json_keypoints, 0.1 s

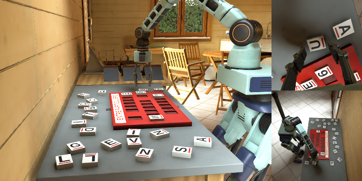R 402 -421 46, 0 1 -100, -97 24 1, 66. Base. Camera 624 1071 359, -12 -97 -23, -99 12 0
{"arm": {"points": [402.0, -421.9, 166.4, 443.2, -431.0, 46.1, 359.8, -410.2, 46.7]}, "base": [0.0, 0.0, 0.000]}

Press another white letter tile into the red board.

{"arm": {"points": [400.5, -426.4, 163.9, 441.5, -436.5, 43.6, 358.3, -415.0, 44.2]}}
